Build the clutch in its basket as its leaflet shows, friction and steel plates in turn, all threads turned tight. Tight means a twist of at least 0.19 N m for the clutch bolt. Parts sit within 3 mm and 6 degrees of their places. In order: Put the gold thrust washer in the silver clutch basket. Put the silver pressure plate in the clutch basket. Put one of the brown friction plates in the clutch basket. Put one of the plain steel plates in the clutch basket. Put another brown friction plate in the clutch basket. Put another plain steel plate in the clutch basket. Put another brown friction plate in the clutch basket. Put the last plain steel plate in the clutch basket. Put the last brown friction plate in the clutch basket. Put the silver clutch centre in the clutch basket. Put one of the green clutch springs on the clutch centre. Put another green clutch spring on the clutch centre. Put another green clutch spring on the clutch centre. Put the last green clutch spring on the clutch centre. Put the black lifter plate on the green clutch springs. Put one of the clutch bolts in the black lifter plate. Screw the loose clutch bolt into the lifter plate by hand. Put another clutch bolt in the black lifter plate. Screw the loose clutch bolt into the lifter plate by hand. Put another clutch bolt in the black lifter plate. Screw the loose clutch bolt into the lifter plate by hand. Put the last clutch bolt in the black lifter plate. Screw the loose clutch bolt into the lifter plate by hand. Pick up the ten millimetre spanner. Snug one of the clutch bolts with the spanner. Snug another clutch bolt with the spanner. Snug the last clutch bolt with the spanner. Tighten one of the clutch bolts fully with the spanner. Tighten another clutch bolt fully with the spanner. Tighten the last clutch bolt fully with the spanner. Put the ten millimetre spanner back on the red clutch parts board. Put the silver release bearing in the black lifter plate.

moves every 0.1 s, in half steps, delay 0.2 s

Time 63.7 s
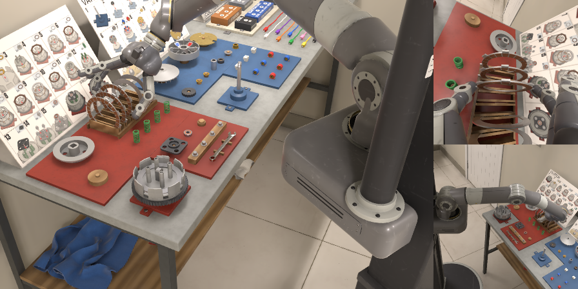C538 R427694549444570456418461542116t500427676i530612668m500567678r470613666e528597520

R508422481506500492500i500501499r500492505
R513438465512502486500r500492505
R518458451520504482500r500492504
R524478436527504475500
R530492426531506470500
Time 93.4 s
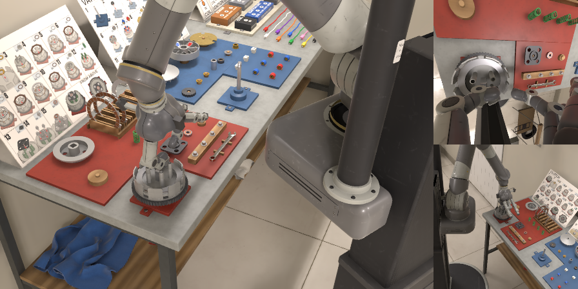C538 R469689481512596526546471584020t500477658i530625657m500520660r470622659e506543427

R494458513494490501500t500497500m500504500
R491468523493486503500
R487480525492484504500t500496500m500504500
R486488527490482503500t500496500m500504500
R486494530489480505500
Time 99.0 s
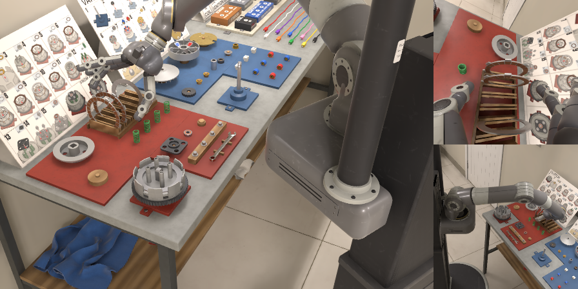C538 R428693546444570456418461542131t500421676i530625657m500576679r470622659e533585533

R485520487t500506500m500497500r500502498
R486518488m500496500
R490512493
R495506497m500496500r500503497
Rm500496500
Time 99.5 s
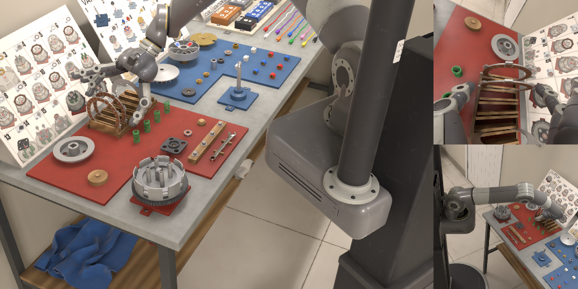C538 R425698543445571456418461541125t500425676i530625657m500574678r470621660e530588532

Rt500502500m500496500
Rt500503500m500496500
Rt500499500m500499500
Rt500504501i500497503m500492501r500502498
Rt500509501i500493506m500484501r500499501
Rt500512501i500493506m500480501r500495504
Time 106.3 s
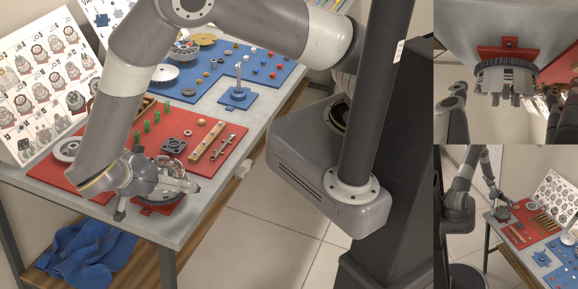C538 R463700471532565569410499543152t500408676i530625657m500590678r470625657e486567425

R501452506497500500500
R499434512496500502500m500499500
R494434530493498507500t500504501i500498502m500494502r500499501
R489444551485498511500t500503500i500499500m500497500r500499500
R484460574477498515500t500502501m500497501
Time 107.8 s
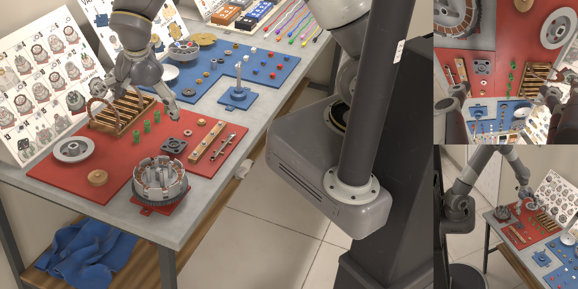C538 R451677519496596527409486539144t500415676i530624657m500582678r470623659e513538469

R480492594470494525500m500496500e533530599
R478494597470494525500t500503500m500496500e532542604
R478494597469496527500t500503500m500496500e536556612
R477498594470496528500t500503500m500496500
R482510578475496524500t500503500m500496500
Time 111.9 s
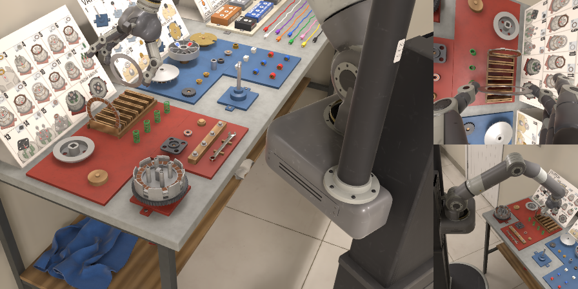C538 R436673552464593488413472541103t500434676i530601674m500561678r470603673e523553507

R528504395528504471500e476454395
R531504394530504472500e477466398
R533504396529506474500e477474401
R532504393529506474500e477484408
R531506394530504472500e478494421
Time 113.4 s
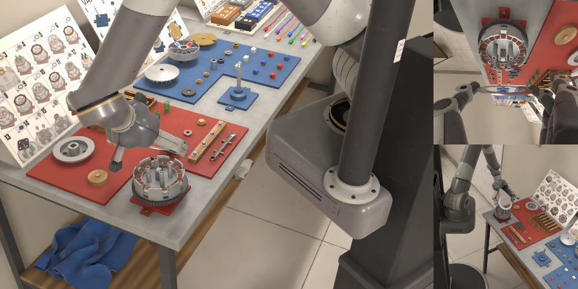C538 R463678474526576560410497543103t500434676i530598676m500561678r470603673e502545436

R503518500
hold
R500500500
hold
hold
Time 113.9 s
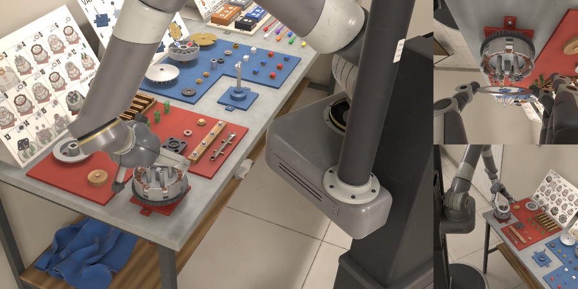C538 R464685472529574561410499543103t500434676i530598676m500561678r470603673e496551433

R499506502
R499514502499500502500
R499520502
R499522502499500502500
R499520502
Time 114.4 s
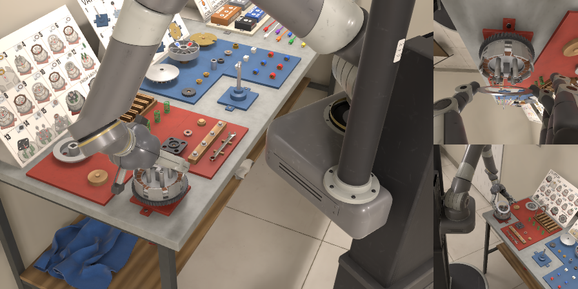C538 R463688472528574561410499543103t500434676i530598676m500561678r470603673e495552434

R500518500
R500514500
R500510500t500511501i500501499m500484500r500505497
Rt500504500i500500499m500494500r500502499
R502502501t500499500i500500501m500501500r500501500
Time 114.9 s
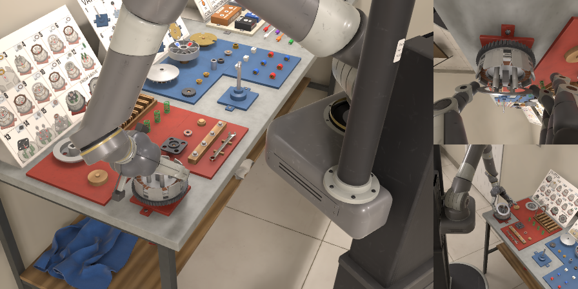C538 R463693472528574561410498543103t500434676i530598676m500561678r470603673e493555433

Rt500498500i500500501m500502500r500498501
Rt500498500i500499501m500502500
Rr500498501
Rt500498500i500506496m500503500r500503498
Rt500496500i500519488m500507500r500513491
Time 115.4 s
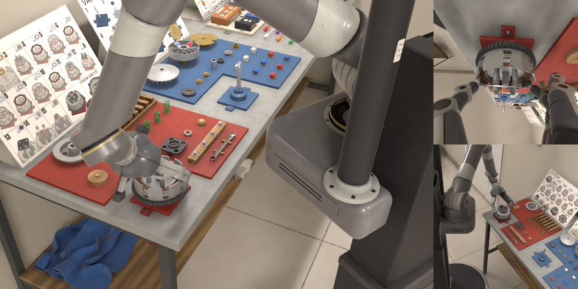C538 R463693472528575561410498543108t500431676i530595678m500563678r470603673e492555433

Ri500521487r500518488
Rt500499500i500526482r500516488
Rr500511491
Ri500512491
Rt500499500i500505496
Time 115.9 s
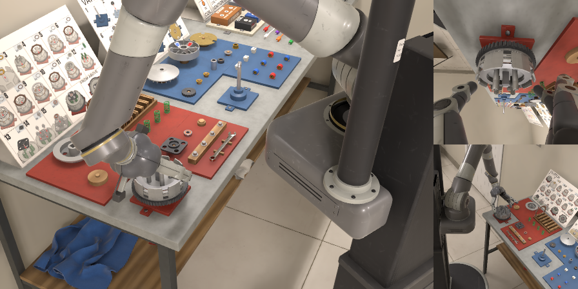C538 R463693472528575561410498543118t500428676i530613667m500570678r470619662e492555433

R500498500i500505496r500505496
R500488500
R499474502497500500500r500503497
R496458512495500504500i500503497r500501499
R491448526489498509500t500499500m500502500
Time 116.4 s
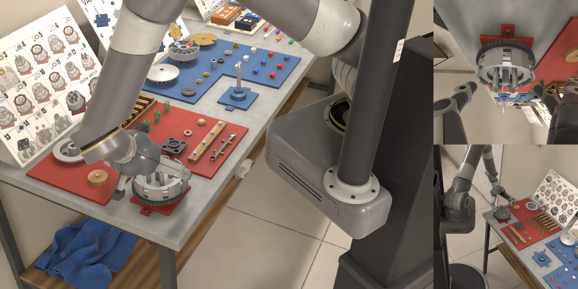C538 R463691472528575560410498543119t500427676i530622660m500570678r470624657e493555433

R480456549477496515500i500503497
R471470572467494523500t500498500i500504496m500502500
R466482586460492528500e557452582
R465486588459492530500t500498500m500502500e551466573
R467488577463492528500i500503497e541478571
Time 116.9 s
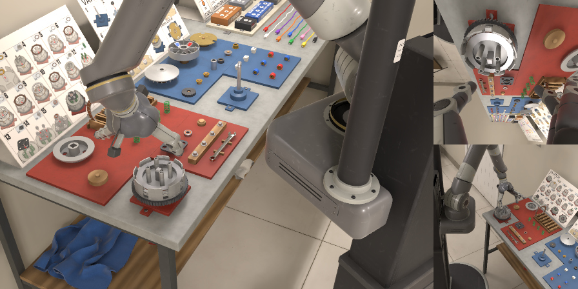C538 R457681485514589544409494540122t500426676i530622660m500571678r470625657e504541447

R470492570469494527500e532488572
R474494565473494525500t500499500m500501500e530496575
R476494561474494523500t500499500m500501500e530502582
R477494557474496523500i500503497e531508588
R476496559474496523500e531514591
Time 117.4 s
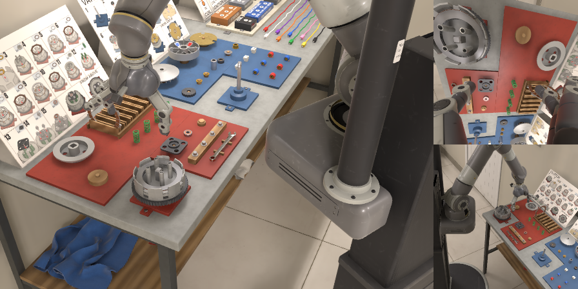C538 R448679503490598515408485537125t500425676i530621660m500573678r470625657e514536466

R476496559474494523500t500499500m500502500e533522595
R473496562473494525500i500503497e534532600
R474496565470494525500m500501500e533540599
R471496572468492528500t500498500i500503497m500501500e530554602
R464496582463492535500t500499500i500503497e533576616
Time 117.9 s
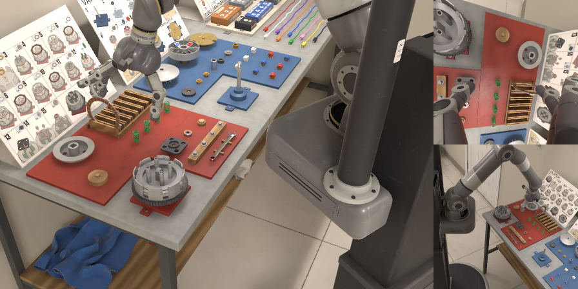C538 R441677519470595490410475537128t500423676i530619662m500575678r470625657e522541490

R462502581463494535500t500498500i500503497m500502500
R466512569468494531500t500499500i500503497m500501500
R469526547475496524500i500503497
R474540526483498517500
R479550509490500510500i500505496
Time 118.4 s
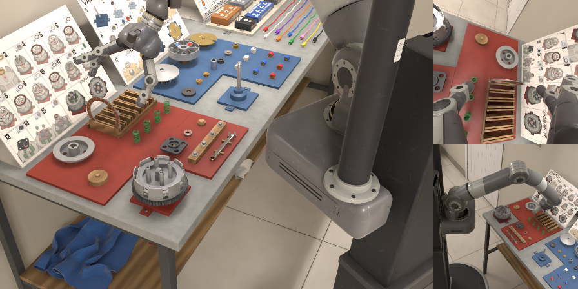C538 R431678539449577461416464540131t500421676i530617664m500576678r470625657e529561518

R483558500495500507500i500506495
R486552492
R490540493i500505496
R495522497i500505496
Ri500505496
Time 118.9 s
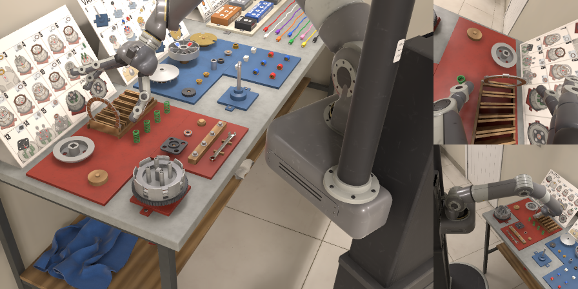C538 R425691540445570455418461541132t500421676i530619662m500576678r470625657e527579528

Ri500503497
hold
hold
R497504498
R492510494
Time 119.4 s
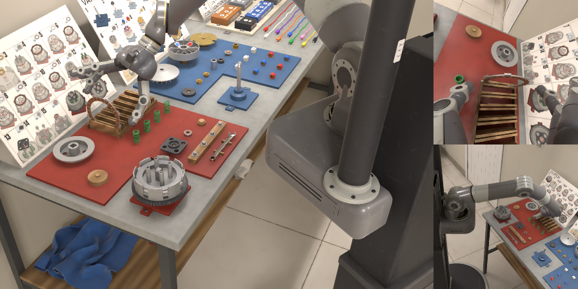C538 R425693539444570456418461541132t500421676i530624658m500576678r470625657e526581528

R487514491
R485516487t500501500
R486518488t500505500m500496500
R488516489
R492510494t500504500m500496500
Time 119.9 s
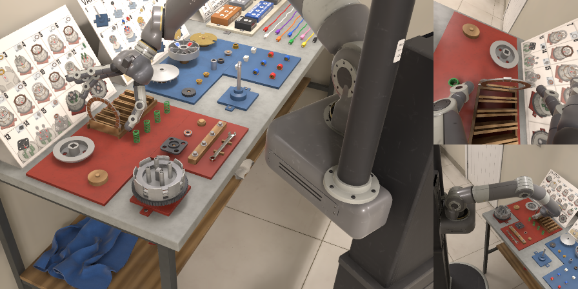C538 R422696537444570456418461541131t500421676i530624657m500576678r470625657e524583528

Rt500503500m500495500
Rm500495500
Rt500502500m500495500
Rt500501500m500500499
Rt500503501i500499501m500493501r500498502
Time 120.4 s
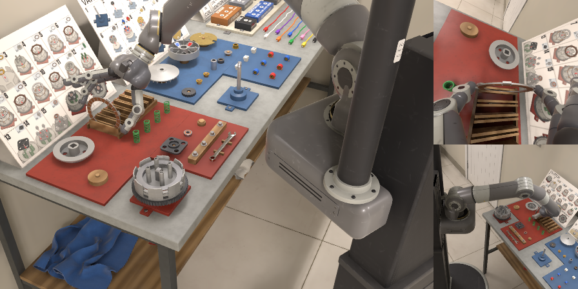C538 R421698536444570456418461541120t500427676i530624657m500570678r470625657e523585528

Rt500508502i500493506m500485502r500494505
R500492500t500512502m500479502r500493506
R501480498i500492506m500481501r500493506
R501458498t500514501i500492506m500481500r500492506
R500434500t500515501i500492506r500492506
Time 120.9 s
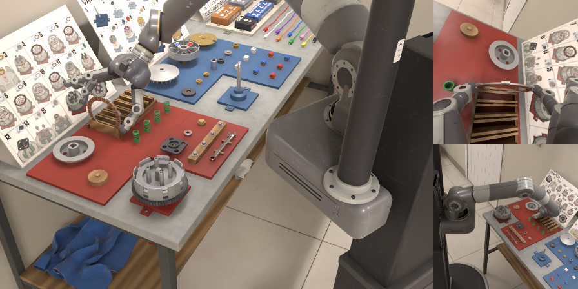C538 R421697536444570456418461541116t500427676i530619662m500566679r470619662e523584528

R502420497502502497500i500492505r500492506
R508418489506502495500i500492505r500492505
R513430475511502491500t500513501i500492505m500480500
R520450465516502484500i500492505m500479501r500497502
R526472453522504476500i500492504r500496502
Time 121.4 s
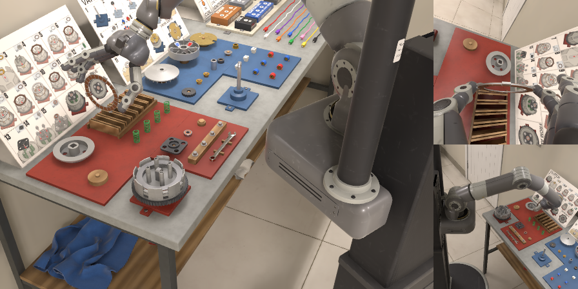C538 R422678534445573459418461541115t500429676i530607670m500567678r470607670e526569522

R533488440528506471500
R536498432532506469500
R539504432534506470500i500496502r500496502
R535506437532506472500e468450389
R532504442531506473500i500497501r500496502e473464400
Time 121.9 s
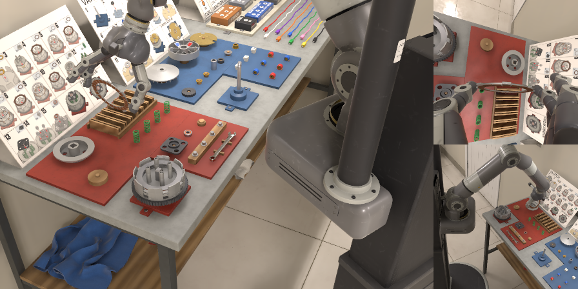C538 R431674520463591483412471538115t500429676i530598675m500568678r470602673e522547499

R531506446530506475500e471476403
R528506446529506474500e471484406
R528506446527506475500r500498501e470492410
R529506445529506476500e472496411
R532508442533506474500e471504413
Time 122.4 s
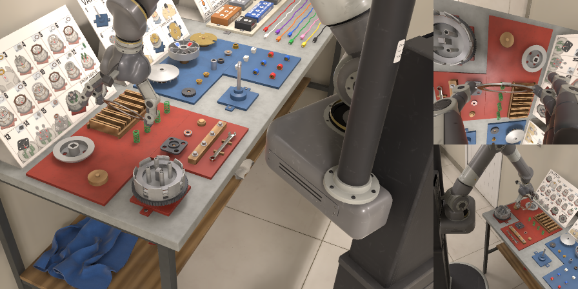C538 R441675505484598511409482537115t500428676i530594676m500567678r470598675e516537472

R533510440534506473500t500509501m500488500r500499500e467512418
R535510437535506471500t500509500m500491499r500499500e463520417
R531508443533506474500t500487499i500531481m500495499r500528481e464524426
R516506470t500487498m500494499
R505504493506500495500t500488499m500495500
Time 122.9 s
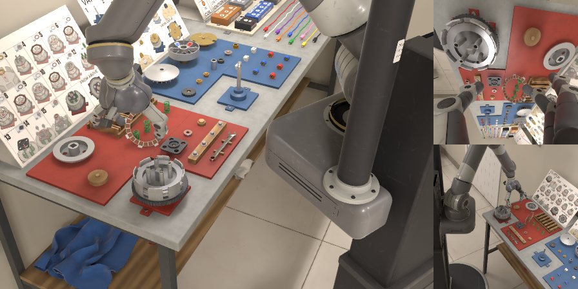C538 R451677489508592539408491538078t500443677i530595676m500544679r470596676e509538450

Rt500496499m500495500
Rt500502500m500495500
R500500497t500507500m500495500
R500500500t500511500m500495500
Rt500511500m500495500
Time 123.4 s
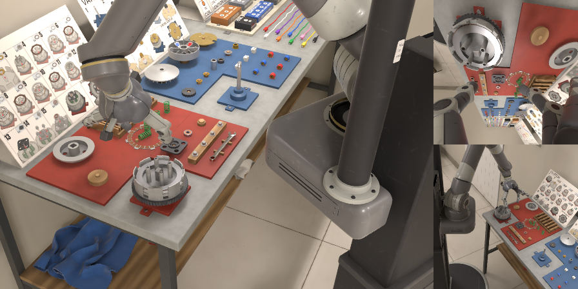C538 R452677487511589544408493539083t500430676i530624657m500537678r470624657e506540445

Rt500509500m500495500
Rt500507500m500495500
Rt500505500m500495500
Rt500504500m500495500
Rt500504500m500495500
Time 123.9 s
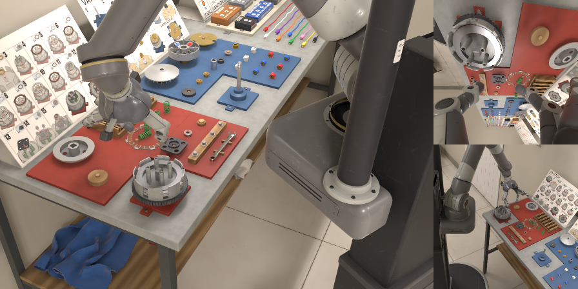C538 R452677487512589544408493539063t500443676i530624657m500530678r470624657e506540444

Rt500504500m500495500
Rt500504500m500495500
Rt500505500m500495500
Rt500505500m500495500
Rt500505500m500495500
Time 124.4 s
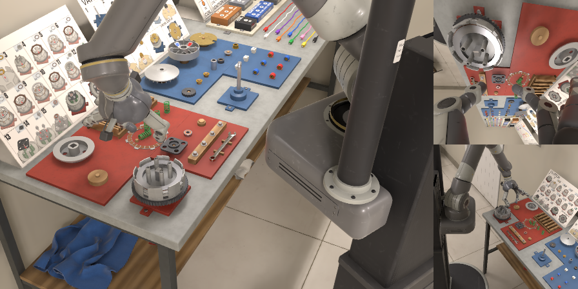C538 R452677487512589544408493539050t500448676i530624657m500522678r470624657e506540444

Rt500505500m500495500
Rt500505500m500495500
Rt500505500m500495500
Rt500505500m500495500
Rt500506500m500495500
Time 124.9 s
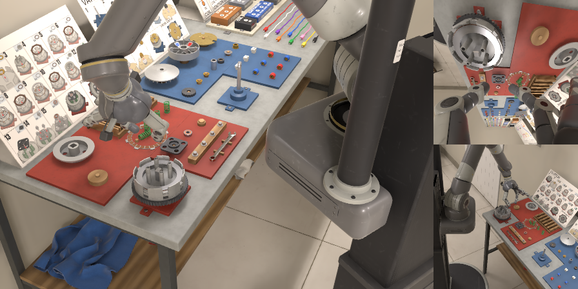C538 R452677487512589544408493539037t500455676i530624657m500515678r470624657e506540444

Rt500506500m500495500
Rt500506500m500495500
Rt500506500
Rt500506500
Rt500506500
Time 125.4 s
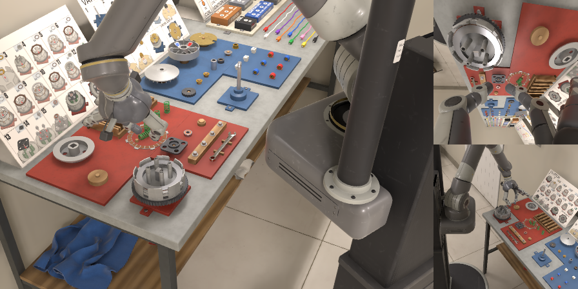C538 R452677487512589544408493539022t500462676i530624657m500508678r470624657e506540444

Rt500506500
Rt500506500
Rt500506500
Rt500506500
Rt500506500
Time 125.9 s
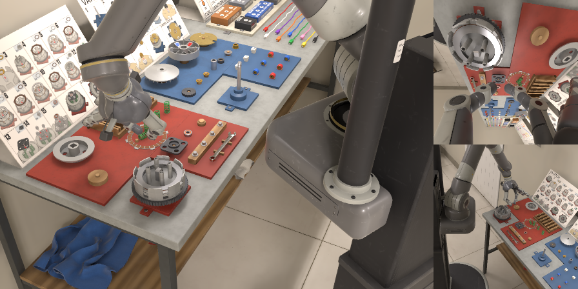C538 R452677487512589544408493539013t500471676i530624657m500507678r470624657e506540444

Rt500506500
Rt500506500
Rt500506500
Rt500501501m500504501
Rt500486505m500524507
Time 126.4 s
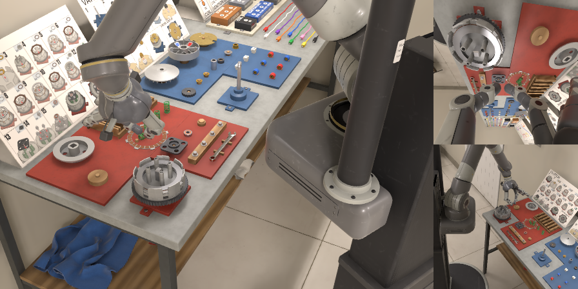C538 R452677487512589544408493539004t500479676i530624657m500507678r470624657e506540444

Rt500457507m500542508
Rt500444504m500567502
Rt500443497m500552498
Rt500459492m500538494
Rt500478493m500522493
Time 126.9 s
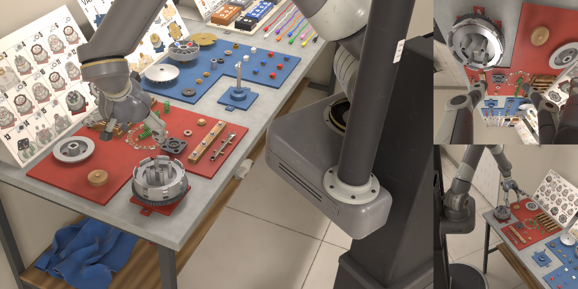C538 R452677487512589544408493539096t500439684i530624657m500559686r470624657e506540444

Rt500488495
Rt500494497
R499500504t500499499m500500499
R500500510500502503500t500505502i500497503m500492503r500497503
R498502516500504503500t500501500i500501500m500499500r500501500
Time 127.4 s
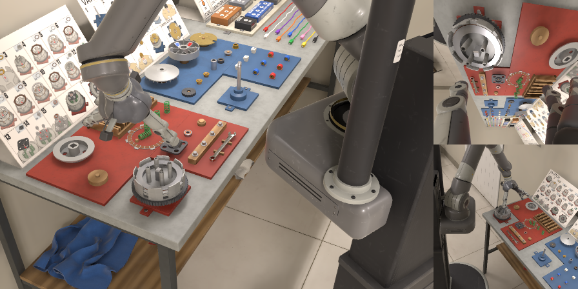C538 R452677487512589544408493539152t500408676i530624657m500589679r470624657e506540444

R498504520500506503500t500503501i500498502m500495502r500498502
R495504524500506503500t500500498i500501499m500502498r500501499
R495504524500506503500t500502498m500499498
R497504522499506504500t500502499
R497504522499506504500t500503499m500498499
